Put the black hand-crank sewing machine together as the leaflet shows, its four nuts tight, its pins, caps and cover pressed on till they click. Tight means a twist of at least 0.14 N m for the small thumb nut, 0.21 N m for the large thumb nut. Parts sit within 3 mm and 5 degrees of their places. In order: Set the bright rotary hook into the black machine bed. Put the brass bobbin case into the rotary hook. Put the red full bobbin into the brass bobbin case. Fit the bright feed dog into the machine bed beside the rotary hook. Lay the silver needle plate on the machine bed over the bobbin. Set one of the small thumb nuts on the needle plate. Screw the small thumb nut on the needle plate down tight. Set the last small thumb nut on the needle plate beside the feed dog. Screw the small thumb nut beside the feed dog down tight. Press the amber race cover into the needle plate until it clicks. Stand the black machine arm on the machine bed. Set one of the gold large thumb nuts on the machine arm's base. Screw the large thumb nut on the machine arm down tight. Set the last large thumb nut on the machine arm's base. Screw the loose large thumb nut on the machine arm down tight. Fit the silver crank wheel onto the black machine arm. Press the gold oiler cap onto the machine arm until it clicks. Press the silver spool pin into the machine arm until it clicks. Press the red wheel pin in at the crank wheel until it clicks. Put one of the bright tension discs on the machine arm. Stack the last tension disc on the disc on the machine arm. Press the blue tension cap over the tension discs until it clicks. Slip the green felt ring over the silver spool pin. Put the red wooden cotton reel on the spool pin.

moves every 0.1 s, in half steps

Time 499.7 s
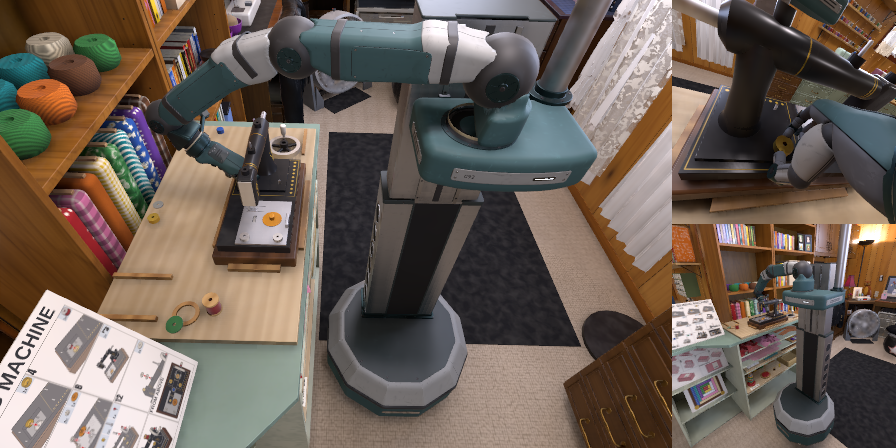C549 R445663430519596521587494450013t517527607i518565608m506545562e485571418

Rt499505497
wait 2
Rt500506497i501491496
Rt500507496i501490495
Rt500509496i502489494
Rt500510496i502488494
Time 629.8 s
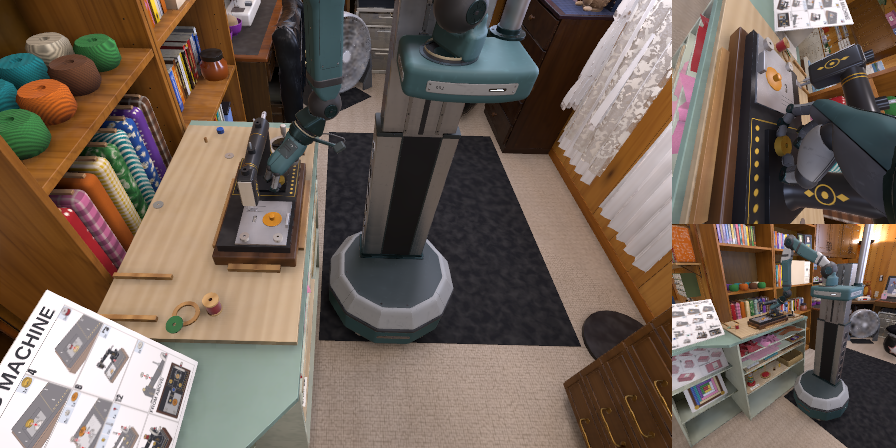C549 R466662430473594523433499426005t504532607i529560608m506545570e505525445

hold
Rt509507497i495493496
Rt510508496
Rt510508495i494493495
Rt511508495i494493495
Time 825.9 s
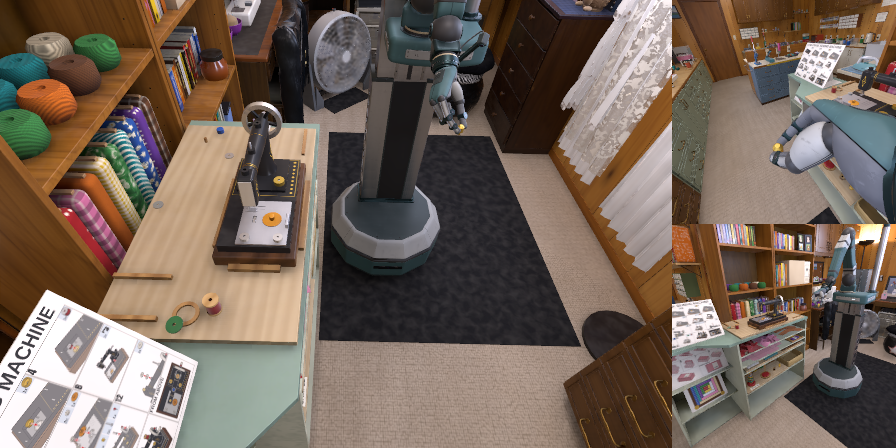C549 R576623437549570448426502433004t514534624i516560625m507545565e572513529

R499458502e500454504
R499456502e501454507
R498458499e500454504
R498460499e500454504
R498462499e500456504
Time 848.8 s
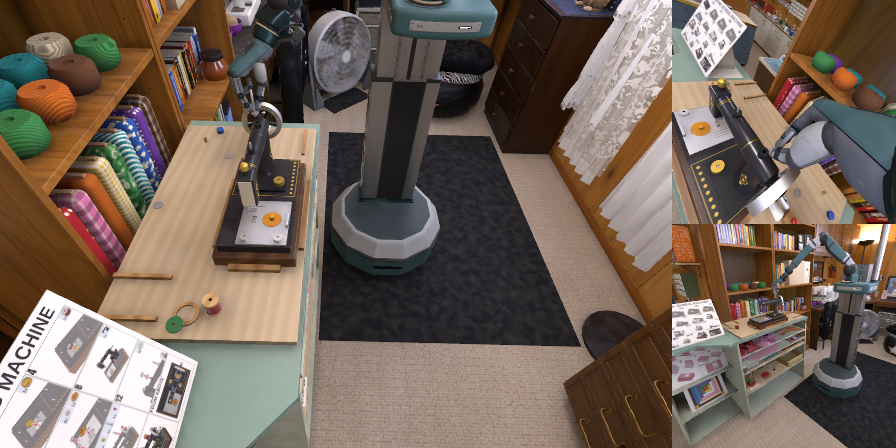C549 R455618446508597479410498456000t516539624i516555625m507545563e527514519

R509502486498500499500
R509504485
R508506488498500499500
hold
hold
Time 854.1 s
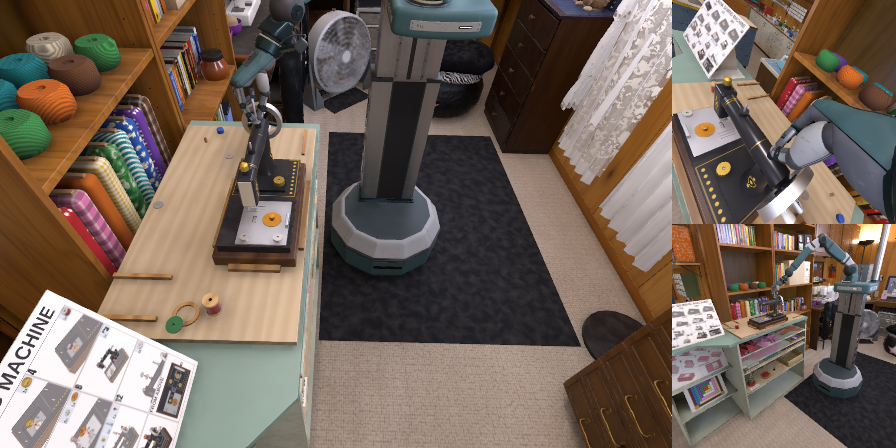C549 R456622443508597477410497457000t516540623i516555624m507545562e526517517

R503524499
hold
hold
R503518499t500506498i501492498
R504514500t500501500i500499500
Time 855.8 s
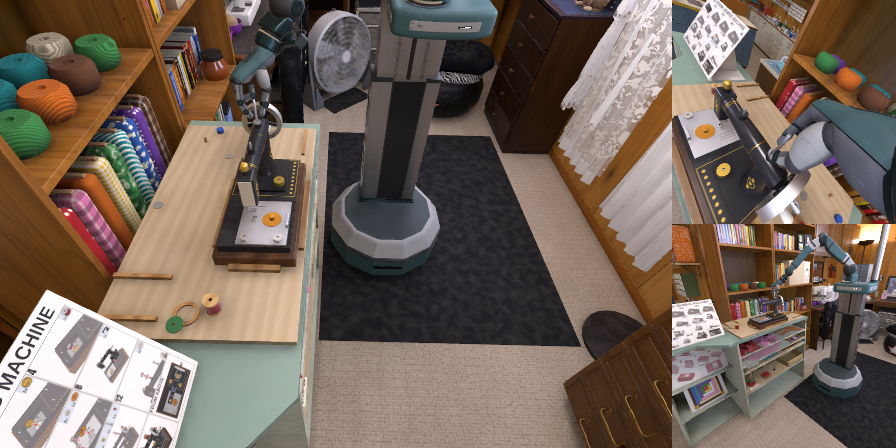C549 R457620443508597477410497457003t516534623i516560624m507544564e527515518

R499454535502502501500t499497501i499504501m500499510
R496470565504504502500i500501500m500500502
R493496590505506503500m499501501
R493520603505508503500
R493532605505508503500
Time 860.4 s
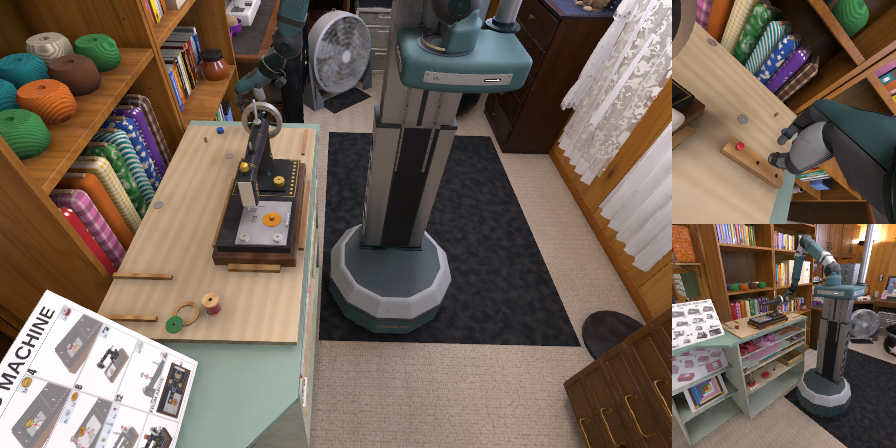C549 R443653492498600502400498508007t515531624i516563625m506543574e504519490

B521500500
B509500500
hold
hold
hold
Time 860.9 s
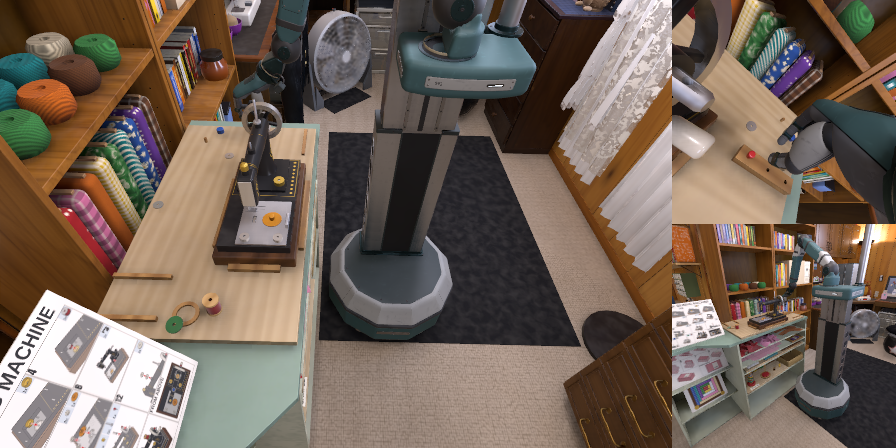C549 R443653487498600502400498508007t515531624i516563625m506543574e504519484

hold
hold
hold
hold
hold
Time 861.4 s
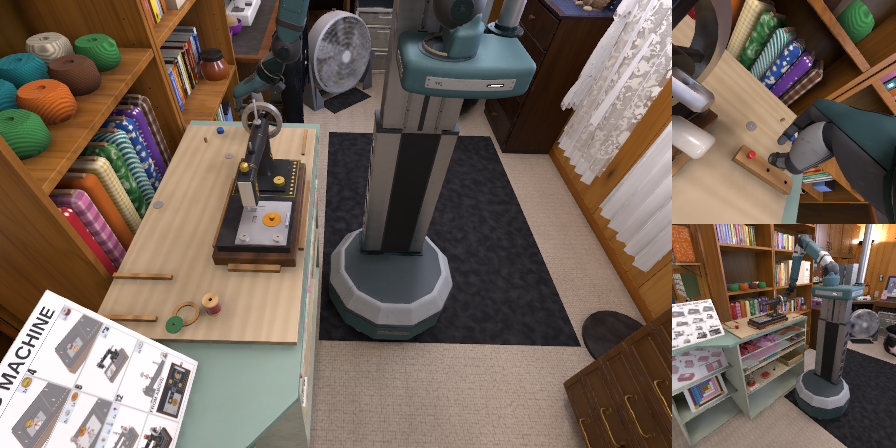C549 R443653488498600502400498508007t515531624i516563625m506543574e504519484

hold
R502518492500498500500t500495500i500505500
R502534486500496500500
R501544483
R500546485500498500500
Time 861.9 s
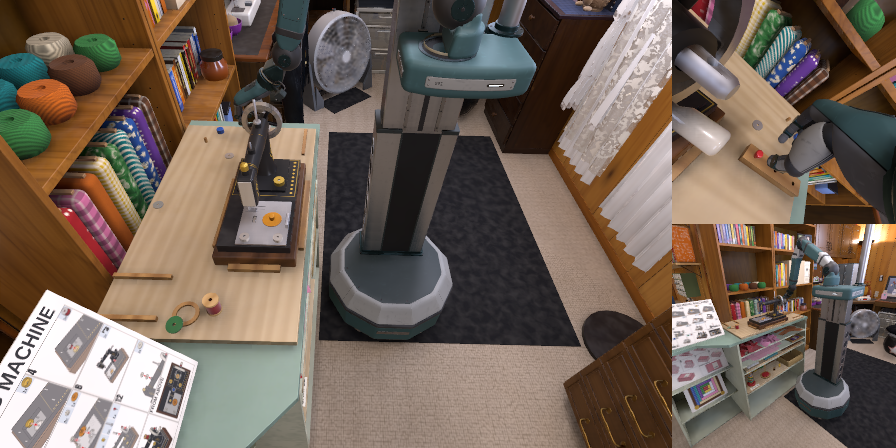C549 R443658485498600502400498506014t515527624i516568625m506544574e501523484

R502540490500498500500t500499500i499500500
R503528495
R503516497
hold
hold
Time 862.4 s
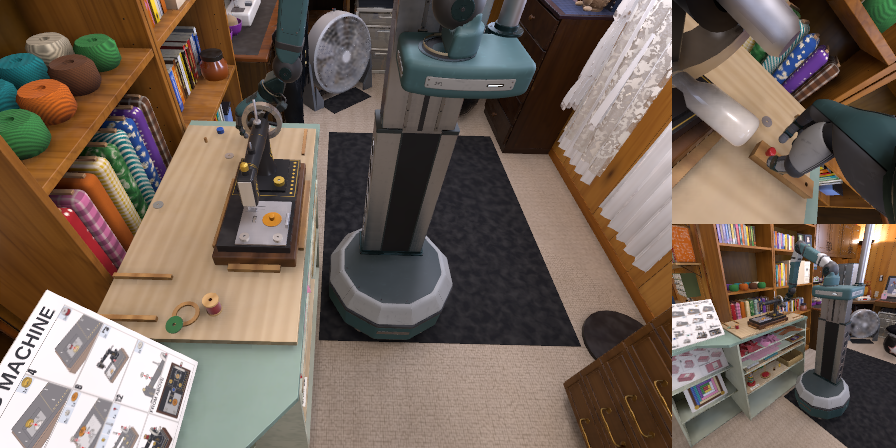C549 R443664484498600502400498505015t515526624i515568625m506544574e497529483

hold
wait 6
R501512503
R501522503
R499526502
R500522500
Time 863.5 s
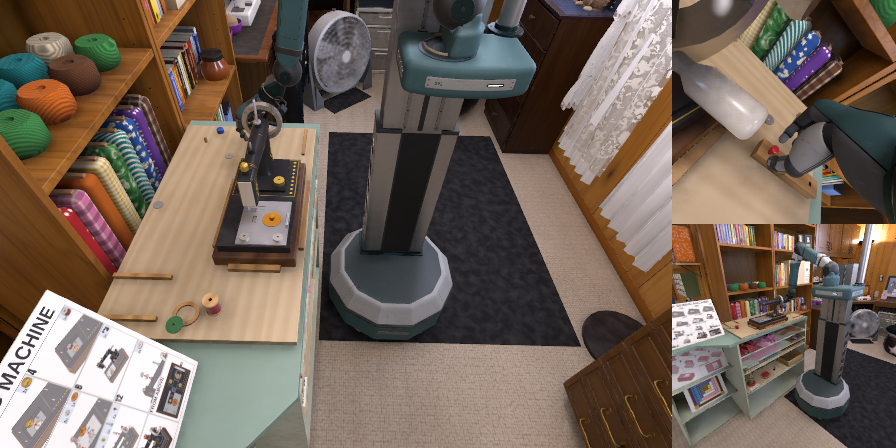C549 R443668484498600502400498505015t515526624i515568625m506544574e496531483

hold
R503504499
hold
hold
R502502501
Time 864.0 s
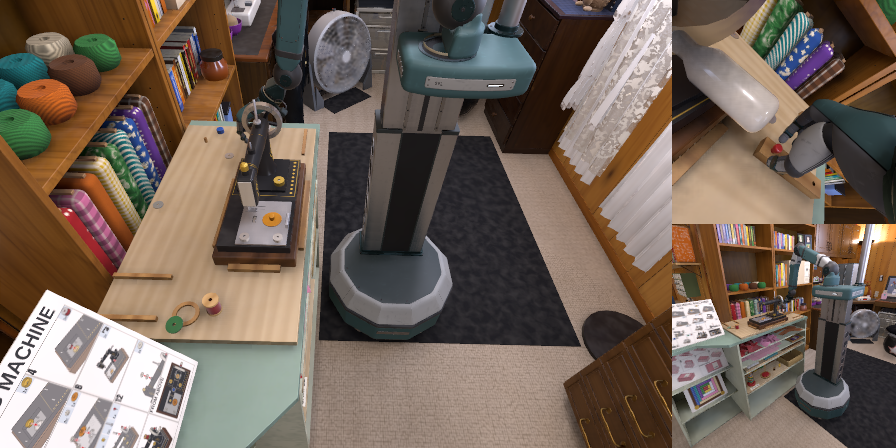C549 R443669484498600502400498505015t515526624i515568625m506544574e495533483

hold
hold
hold
Rt500505500i500495500
hold
Rt500505500i500495500
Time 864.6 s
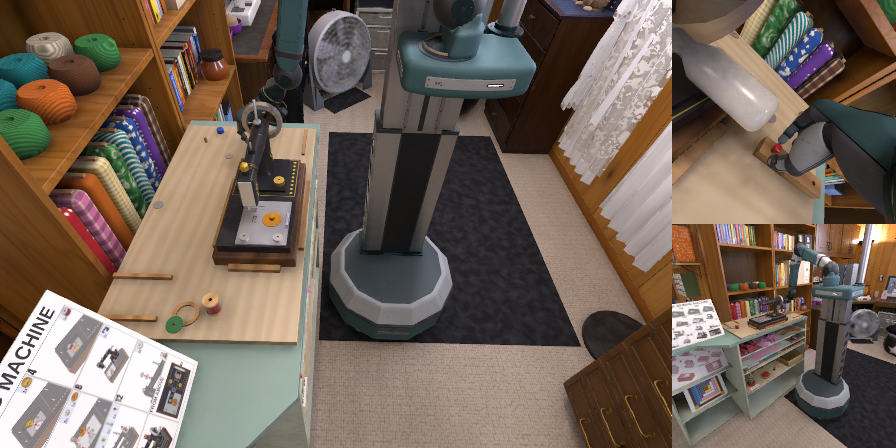C549 R443669484498600502400498506010t515529624i515565625m506544574e495533484

Rt500504500i501495500
Rt500504500i501495500
Rt500504500i501495500
Rt500504500i500495500
Rt500502499i500497499
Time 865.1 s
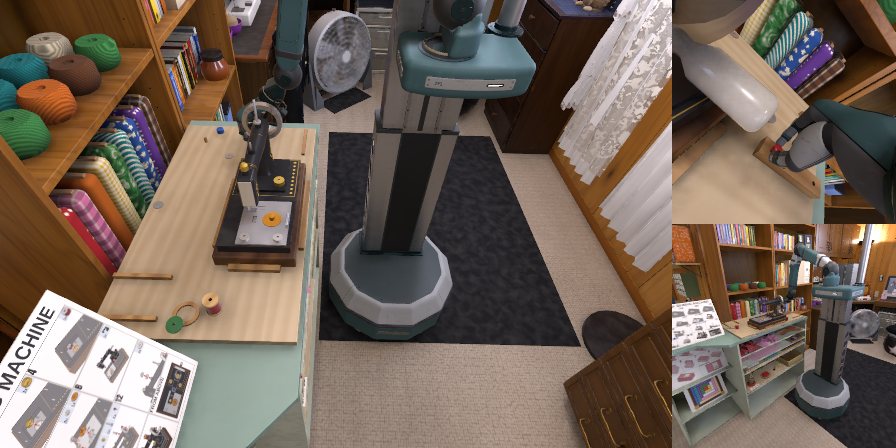C549 R443669484498600502400498506003t515534625i516559626m506544574e495533484

Rt501508497i501491497m500500498
Rt501515495i502486494m500500497
Rt502517494i503485494
Ri503484494m500500497
Rt502517494i503485494m500500497
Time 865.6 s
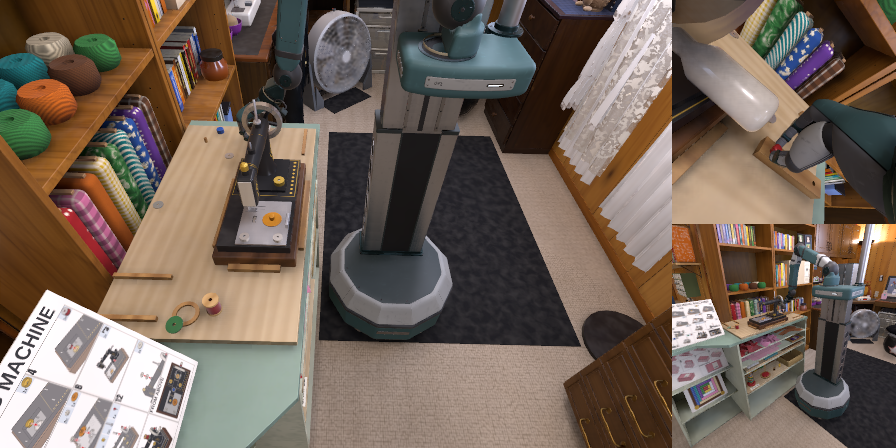C549 R443669484498600502400498506001t515535624i517557625m506544572e495533484

Rm500500497
Rm500500497
hold
Rm500500497
hold
Rm500500497
hold
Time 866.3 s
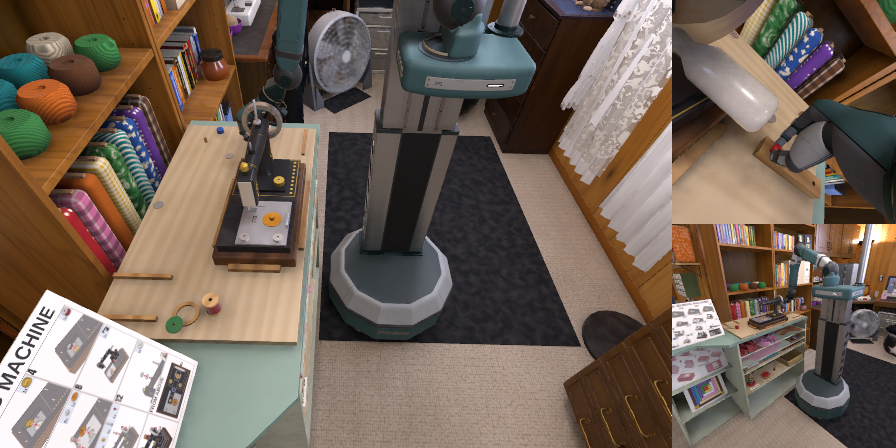C549 R443669484498600502400498506001t515535624i517557625m506544565e495533484

Rm500500497
R503494499
R503484499
R502474501
R502468501
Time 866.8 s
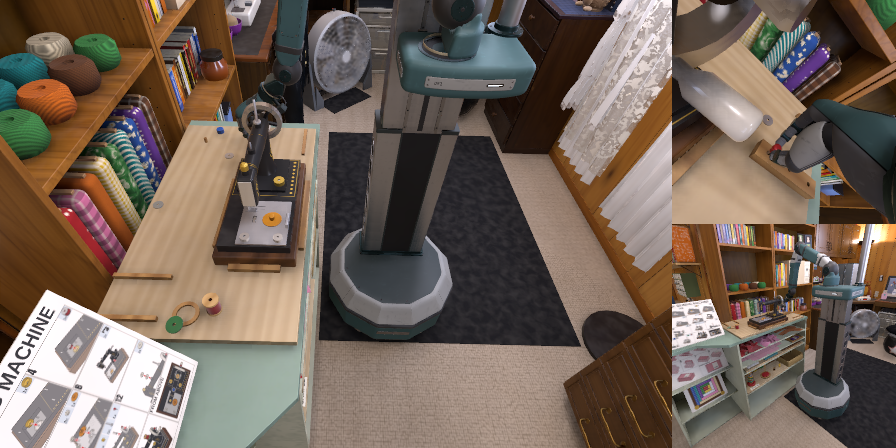C549 R443665484498600502400498506001t515535624i517557625m506544563e497530483

R503456499
R501442498
R501426498
R503414497
R510406487500496500500
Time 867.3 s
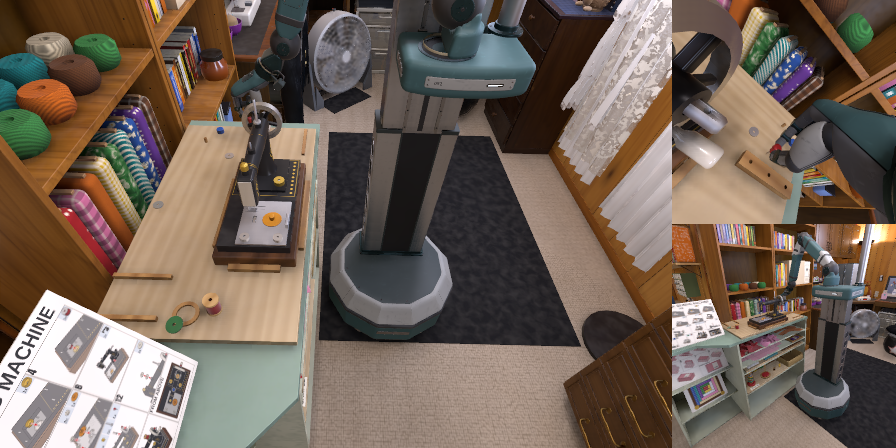C549 R443649484498600502400498505001t515535624i517557625m506544563e506516483

R518406475501494498500
R527412460501490498500
R536424446500488500500
R542436438500486500500
R543448436500486500500
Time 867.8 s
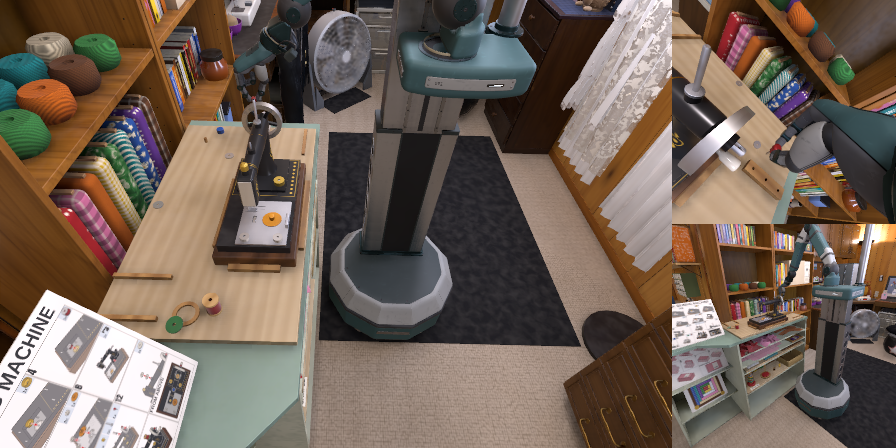C549 R450627474497600503400497496001t515535624i517557625m506544563e524500477

R538462441498486499500
R530472448498488499500
R522488462499490497500
R513500475
R507506485
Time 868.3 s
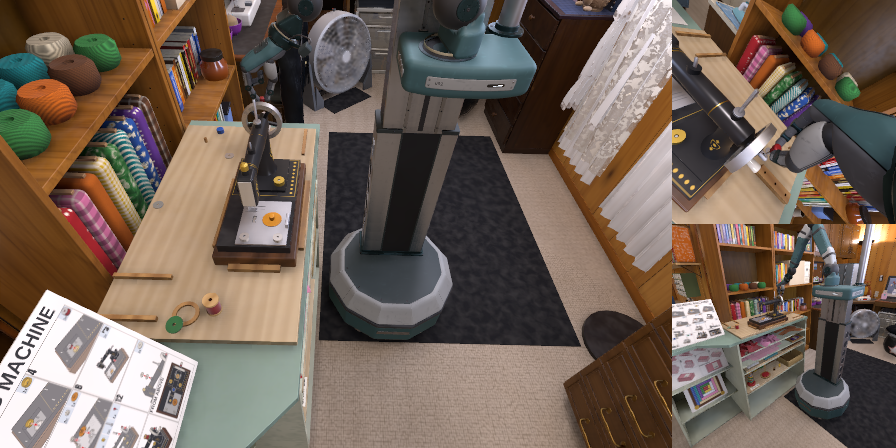C549 R458621462498600502401498487001t515535624i517557625m506544563e533495474

R501504494500498500500
Rt503516495m500501500
hold
R503502499
hold
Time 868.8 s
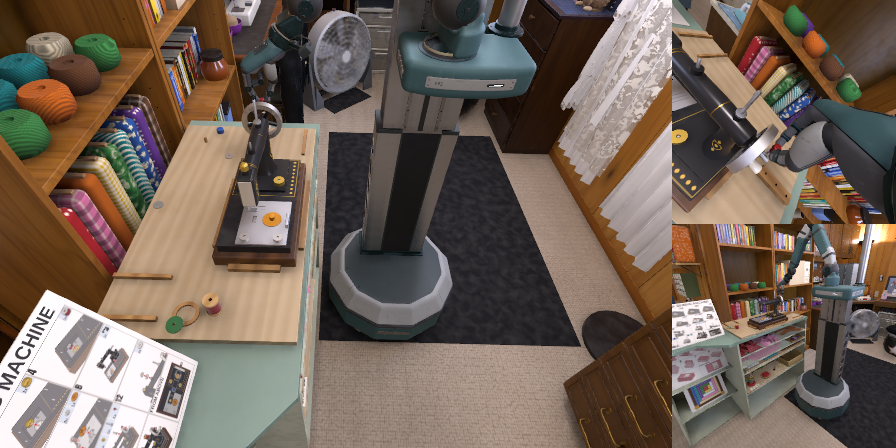C549 R458621462498600502401498486001t516535624i517557625m506545563e533495473

hold
hold
R500502500
R500504500
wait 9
R501502498502498501500
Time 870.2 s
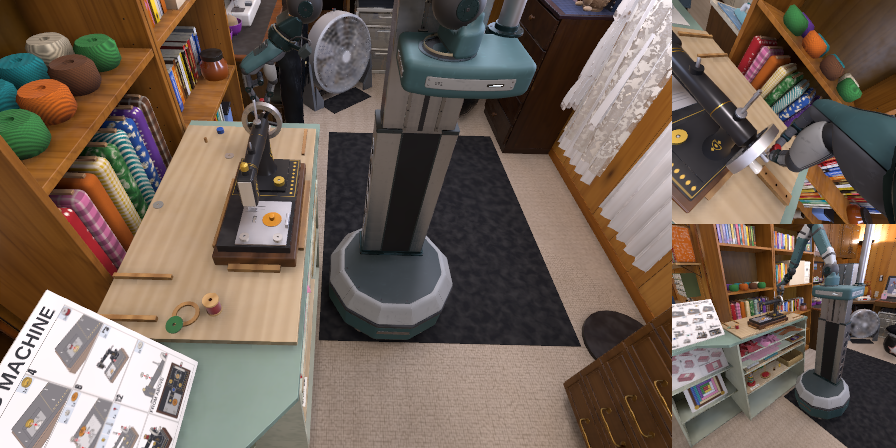C549 R457622462498600502401498486001t516535624i517557625m506545563e533496473

R501502498502496501500
R500502500504496500500
R500502500503496499500
R500502500502496501500
hold
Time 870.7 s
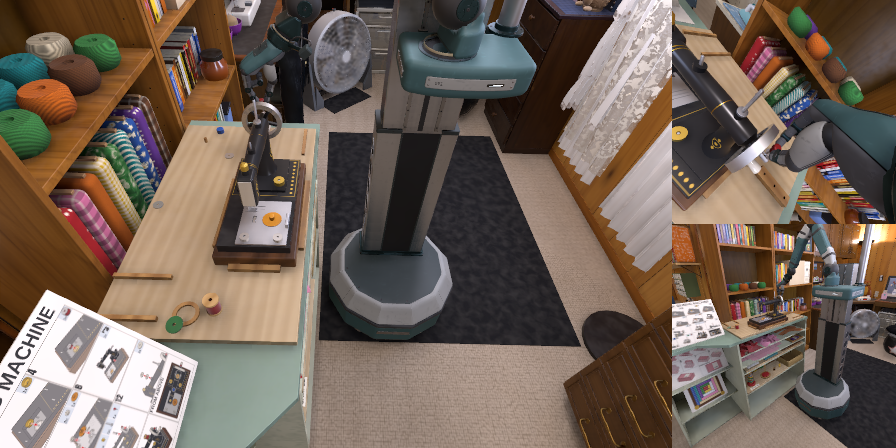C549 R457622462498600505401499483001t516535624i517557625m506545563e532496473

R502504501502496501500
R502504501504496502500
hold
R501502498502498501500
R501502498502496501500
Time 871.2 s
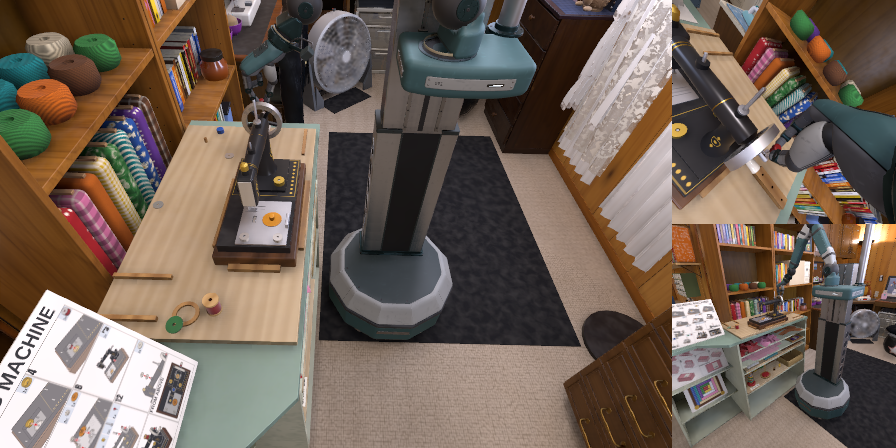C549 R457622462497600506402498481001t516535624i517557625m506545563e532496473

R500504500502496501500
R502506501502498501500
R500506500
hold
hold
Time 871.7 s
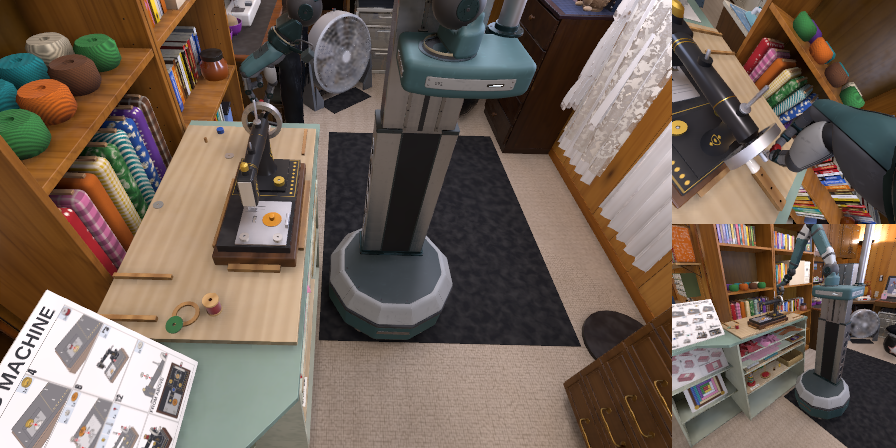C549 R457623462496600508402498479001t516535624i517557625m506545563e531496473

hold
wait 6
R504502502
R504504502
hold
hold
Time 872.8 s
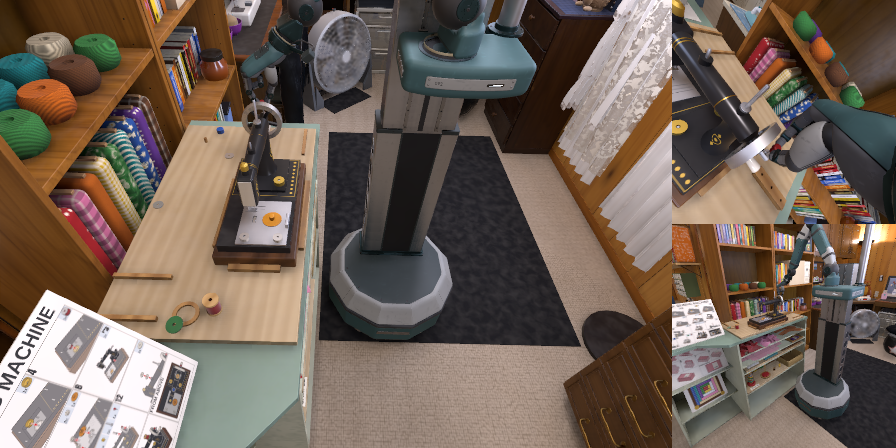C549 R457623462496600508402498479001t516535624i517557625m506545563e531496473

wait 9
R502504501
hold
R502506501
R501506498
R501508498
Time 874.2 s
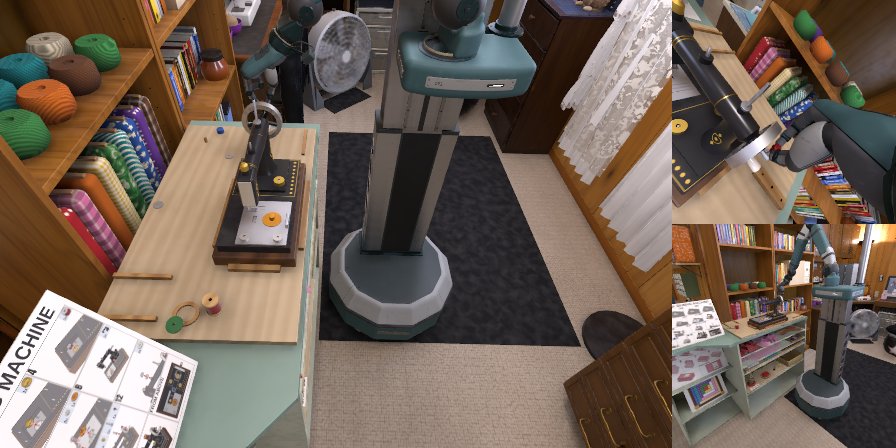C549 R457624462496600508402498479001t516535624i517557625m506545563e531497473

R500508500
R502508501
R502506501498502499500
hold
R502506501498502499500
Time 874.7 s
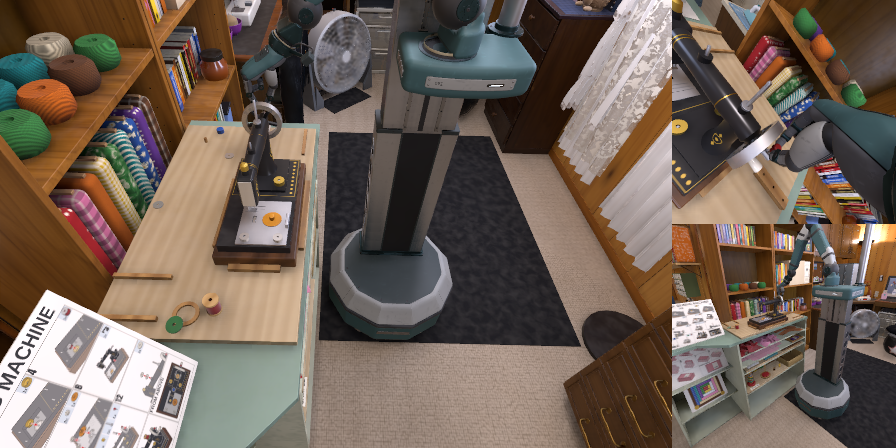C549 R457625462496600507402498480001t516535624i517558625m506545563e530497473

R502508501t503516494
R502508501498502499500
hold
R502508501498502499500
hold
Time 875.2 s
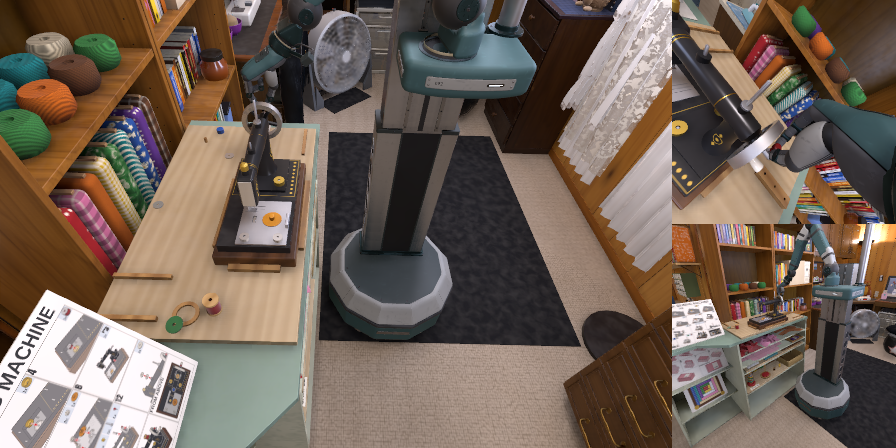C549 R457625463497600506402498481001t517535624i517558625m506545563e529497473

R500510500498502499500
hold
R502506501497502501500
R503506499497502501500
R503506499498502499500
